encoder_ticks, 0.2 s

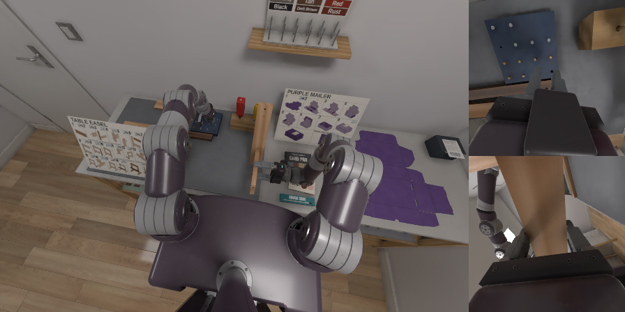R joints 13 68 49 67 -103 -89 -78, 344 -30 176, 0 100 0, -28 0 -96, 70. L joints 9 70 20 48 15 29 -40, 633 254 122, 27 -8 -96, -31 -95 -1, 25. Torso joints 870. Base. Head 10 62. Camera 8 11 926, 46 8 -88, 17 -99 0
2195,2824,2604,2811,879,1032,1159,70,2153,2841,2275,2590,2216,2374,1598,25,870,0,0,2048,2157,2754

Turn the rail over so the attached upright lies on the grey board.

2207,2816,2603,2856,861,1033,1280,60,2171,2921,2246,2530,2204,2403,1563,23,870,0,0,2048,2159,2754
